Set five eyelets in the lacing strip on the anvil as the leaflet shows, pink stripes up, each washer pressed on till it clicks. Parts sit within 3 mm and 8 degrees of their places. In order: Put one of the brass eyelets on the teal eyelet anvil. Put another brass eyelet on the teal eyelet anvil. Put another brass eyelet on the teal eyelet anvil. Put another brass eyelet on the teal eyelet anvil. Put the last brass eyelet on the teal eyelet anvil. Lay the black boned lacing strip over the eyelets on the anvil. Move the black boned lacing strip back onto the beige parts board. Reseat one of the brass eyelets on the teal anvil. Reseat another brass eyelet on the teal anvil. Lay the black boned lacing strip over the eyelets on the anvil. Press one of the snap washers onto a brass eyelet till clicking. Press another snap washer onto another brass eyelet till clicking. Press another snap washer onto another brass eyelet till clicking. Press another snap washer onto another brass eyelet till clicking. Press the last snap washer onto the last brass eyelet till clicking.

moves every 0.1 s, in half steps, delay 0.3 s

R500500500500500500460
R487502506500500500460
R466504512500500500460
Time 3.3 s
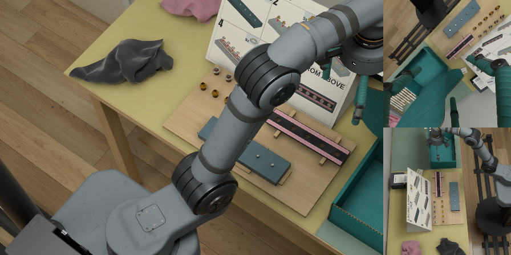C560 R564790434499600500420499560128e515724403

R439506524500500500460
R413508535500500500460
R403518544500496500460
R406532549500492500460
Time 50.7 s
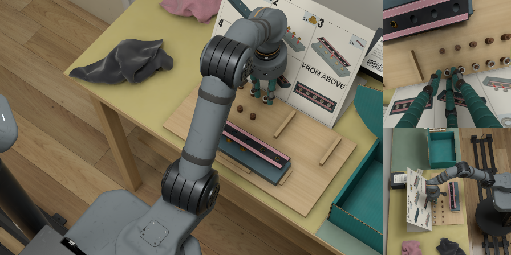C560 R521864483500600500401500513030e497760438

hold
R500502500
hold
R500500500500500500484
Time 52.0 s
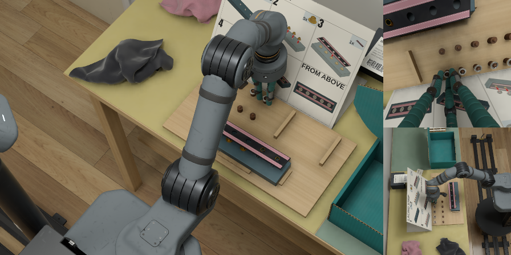C560 R521867483500600500401500513019e498761439

R500492500
R499484498
R501474491
R500468476
R500476444
R500488415
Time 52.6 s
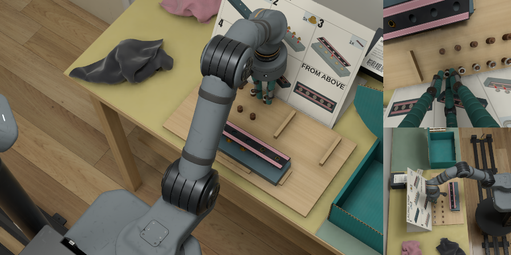C560 R521863483501600500401501513019e497760437

R501496397
R502498393
R501500391
R501500391
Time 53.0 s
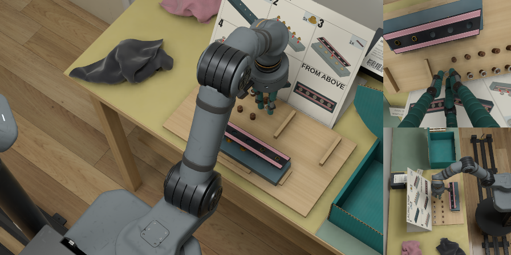C560 R521860466501600501401501513019e496752424

R502500393
R501502402
R501504426
R501506452
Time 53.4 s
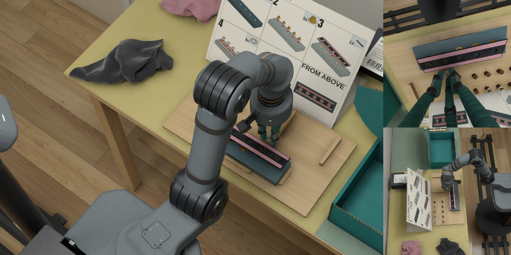C560 R522860443501600501401501513019e495746408

R500506476
R501504493498500501500
R500502500
hold
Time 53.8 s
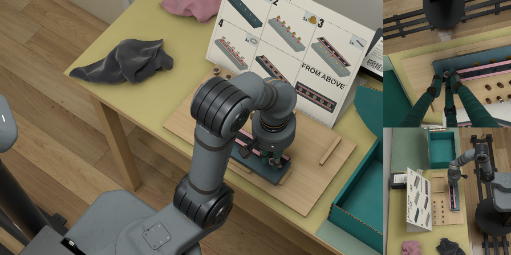C560 R522861431501600501401500513019e495744401

hold
hold
hold
R500490511
